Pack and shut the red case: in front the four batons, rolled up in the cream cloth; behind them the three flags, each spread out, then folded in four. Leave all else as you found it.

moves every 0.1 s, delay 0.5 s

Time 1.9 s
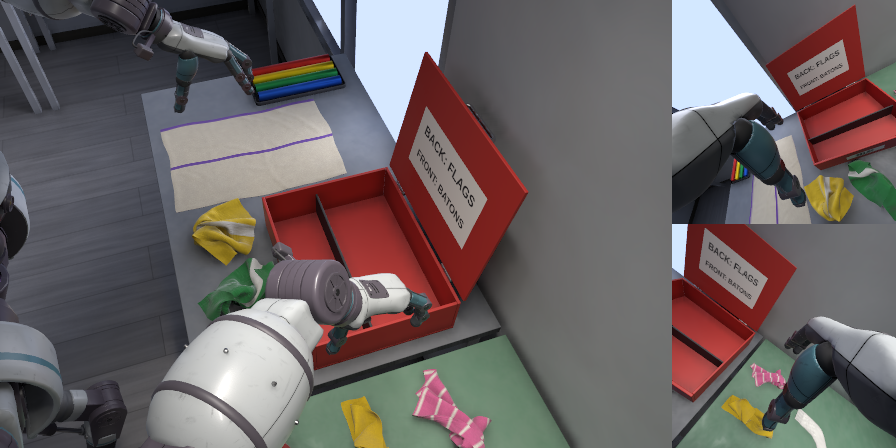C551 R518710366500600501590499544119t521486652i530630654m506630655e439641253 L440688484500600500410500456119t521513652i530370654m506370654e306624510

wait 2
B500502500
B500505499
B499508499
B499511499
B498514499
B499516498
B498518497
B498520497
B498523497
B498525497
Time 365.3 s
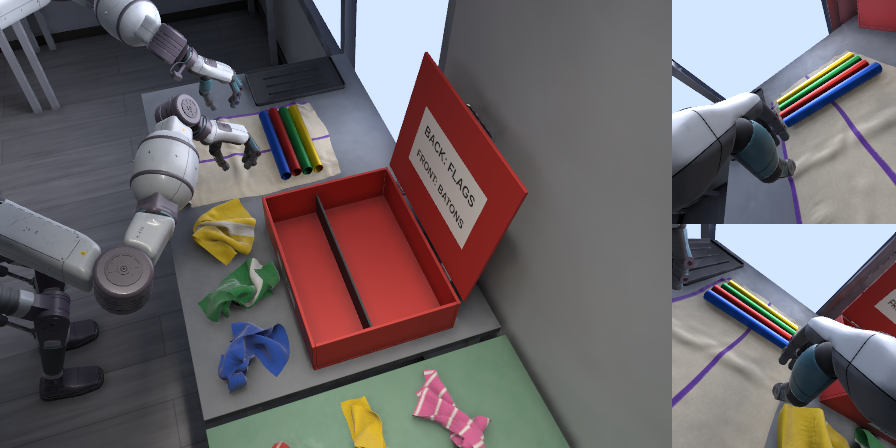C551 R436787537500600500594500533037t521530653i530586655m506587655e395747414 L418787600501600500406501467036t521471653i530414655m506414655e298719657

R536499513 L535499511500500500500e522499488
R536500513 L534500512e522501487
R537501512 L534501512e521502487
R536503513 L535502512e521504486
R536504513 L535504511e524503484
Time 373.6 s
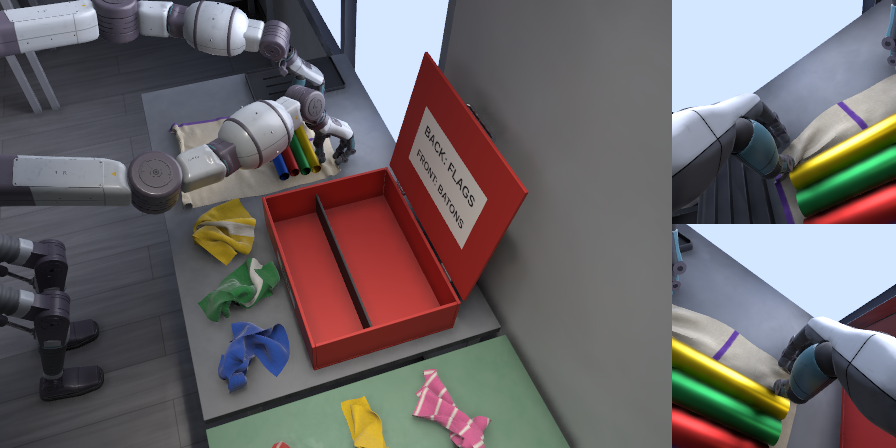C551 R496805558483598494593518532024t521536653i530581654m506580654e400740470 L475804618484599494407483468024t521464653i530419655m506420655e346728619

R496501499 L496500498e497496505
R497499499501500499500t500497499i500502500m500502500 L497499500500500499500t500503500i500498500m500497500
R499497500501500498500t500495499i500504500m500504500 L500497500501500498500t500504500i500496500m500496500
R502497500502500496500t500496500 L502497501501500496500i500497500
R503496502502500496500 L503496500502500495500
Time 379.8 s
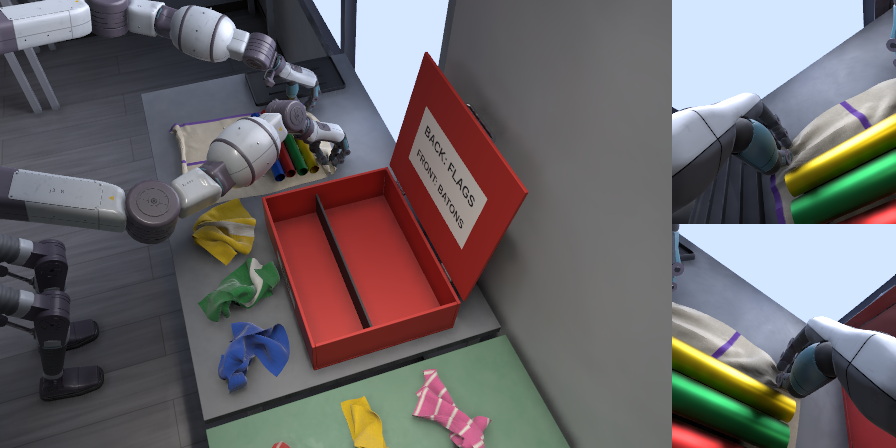C551 R495807557503600500594497533006t522547652i530572654m506573654e400747456 L475806618503600501406503467006t522455652i530429654m506427654e337730629

Rt500502500i500498500m500499500
Rt500504499i500497499m500498499 Lt500501501m500501500
Rt501512496i500491497m500495498 L500501500t500499500
Rt502519493i499487496m500493497 Lt501490497i500506498m500504498
Ri499490497 Lt502481493i499512496m500507497
Rt502514494i500490496m501496498 Lt502479492i499514495m501508497
Rt504518492i500486494m501496498 Lt502479491i499515494m501506497
Rt504518492 Lt503479491i500516493m500505498
Rt504518492m500497499 Lt503478491m500505498
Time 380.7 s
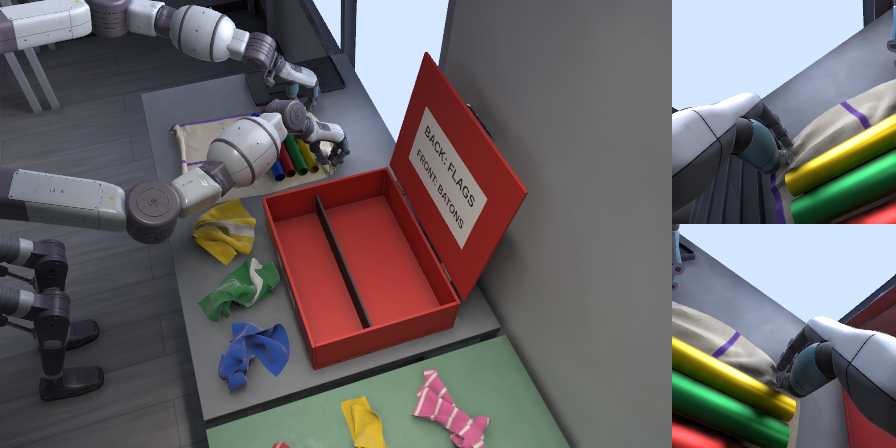C551 R495807557502600500594498533000t522553650i530567652m506569653e400747456 L474806618503600501406503467006t522455653i530429654m506428654e337730629

Ri499486494m500497499 Li500517493
Rt504518492i499485494 Lm500506498
Rm500497499 Lt503478490i499517493
Li499518493
Rt504518492
Rm500497499 Lt503477490
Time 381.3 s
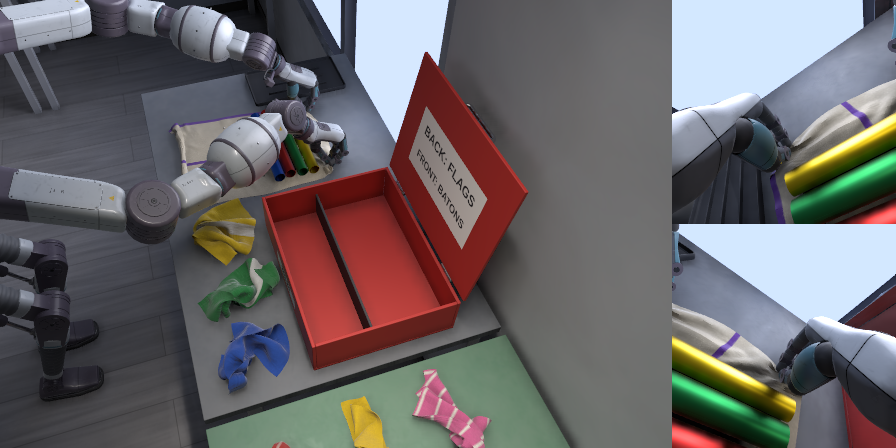C551 R495807557502600500594498533000t521557649i530567653m506564651e400747456 L474806618503600501406503467000t522447651i530432654m506435652e337730629

Lm501506497
Ri499484493 Li499518492
Rt504519492m500497499
hold
Rm500496498
Ri497484493
R500498500 L499498500
R499496500t504519491i498483493e502495498 L499496500
R499494500 L499494500
R498493500 L498493499e501494502
R498493499 L498493499e499493503
R498493499 L498493499
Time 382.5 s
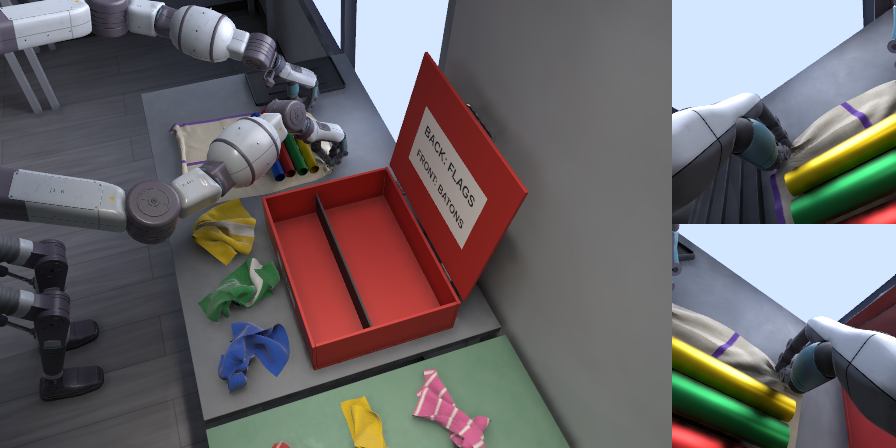C551 R495807557502600500594498533000t520558650i530567653m506562651e400747456 L474806618503600501406503467000t521447651i529432654m506435652e337730629

R499494499 L498495499
R499494500 L498495500
R499494499 L498495500
R498494499 L498495500
L499496499
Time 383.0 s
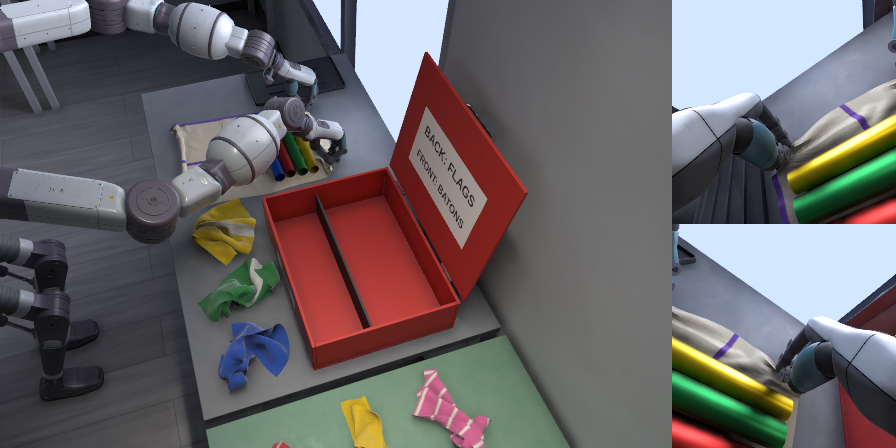C551 R495804557503600500594497533000t521557650i531567654m506563651e401745454 L474803618503600501406503467000t521447651i529432654m506435652e336727630

R499498500t503513494i499487495m500498500
Rt502506497i499492497m500501501
Rt501499499i499497499m500503501
Rt499493501i499501500m500505502
R502500499500499500500t499492502i500502501m500505502
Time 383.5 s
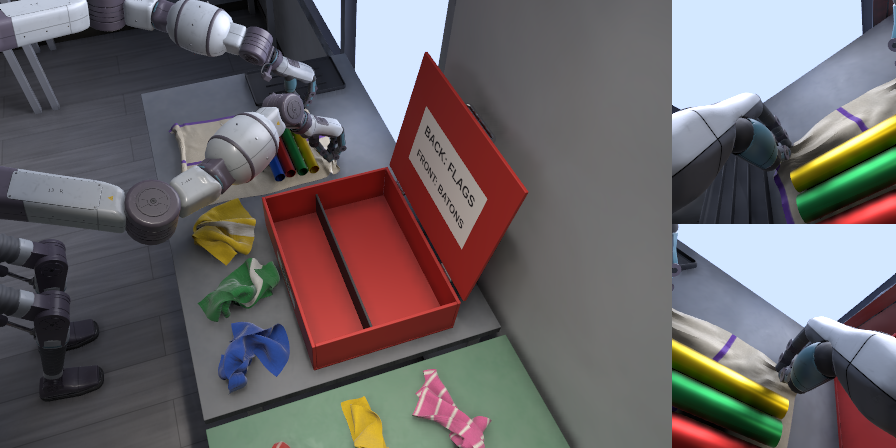C551 R494801557503600500594497533000t521557650i531567654m506563651e401744453 L473801618503600501406503467000t521447651i529432654m506435652e335726632

R505500496500496500500t500490502i500506501m500506502
R508499493501494500500t500489502i500508501m500508501
R510499491501493500500t500490501i500508500m500508500
R509500492500493500500t500496501i500503500m500504500
R507502494t501496500i500504500m500504500
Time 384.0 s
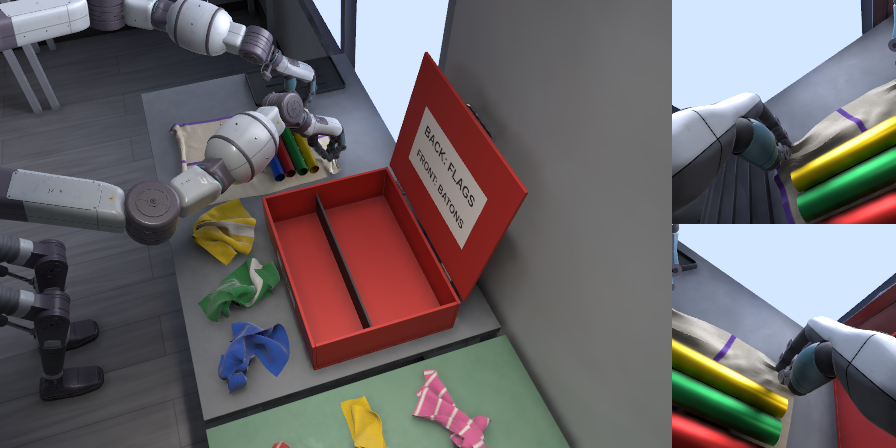C551 R494801557502600500594498533000t520552650i531568654m505566653e401744453 L473800617503600501406503467000t521447651i529432654m506435652e335726632

R504503496500497500500t501494500i500506500m500506500
R503504496t501493500i499507500m500507500
R504504496500498500500
R505504496i499501500
R504504497500499500500
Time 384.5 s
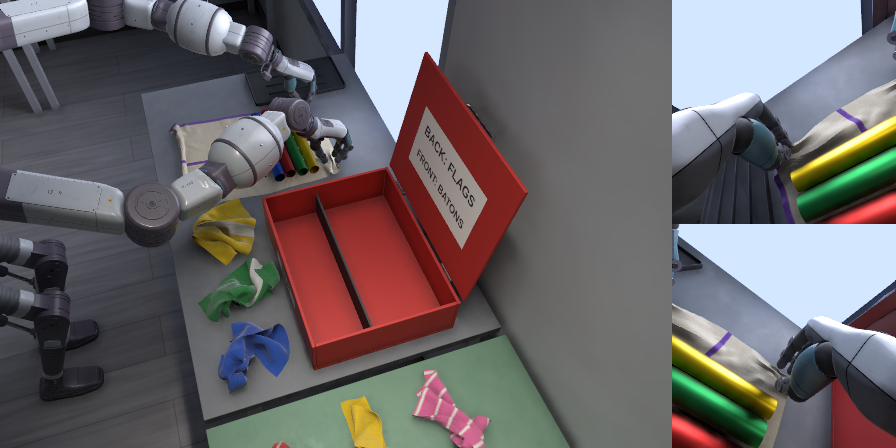C551 R498801554502600501590498543016t520539653i531577655m505576654e401743451 L473800617503600501406503467000t521447651i529432654m506435652e335726632

R501505498
R500506500
R500506500
R500506500
R500506500
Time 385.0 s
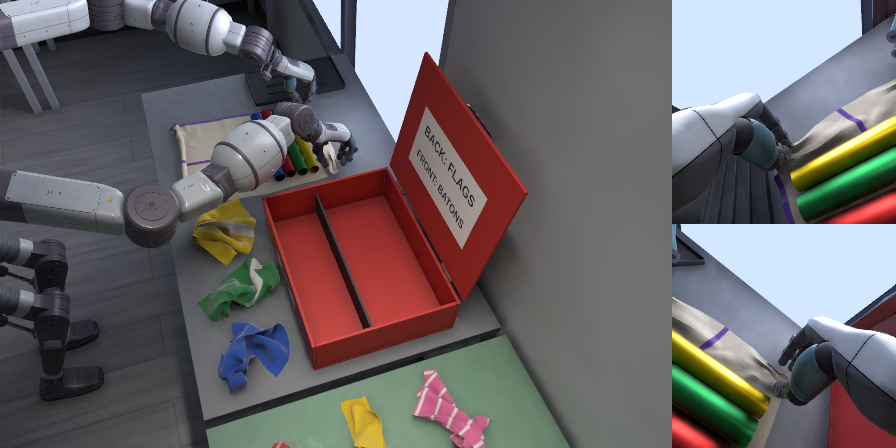C551 R500802552502600501589498545030t521533653i530583655m505583654e401744451 L473800617503600501406503467000t521447651i529432654m506435652e335726632

R500505500
R500504500
R500503500
R500503501
R500503501
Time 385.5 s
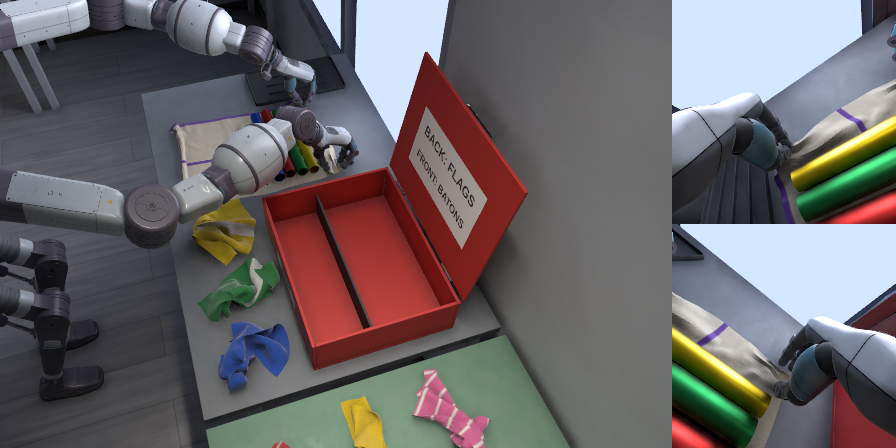C551 R500805551502600501589498545030t521533653i530583655m505583654e401745451 L473800617503600501406503467000t521447651i529432654m506435652e335726632

hold
R500503500t501500501
hold
hold
hold
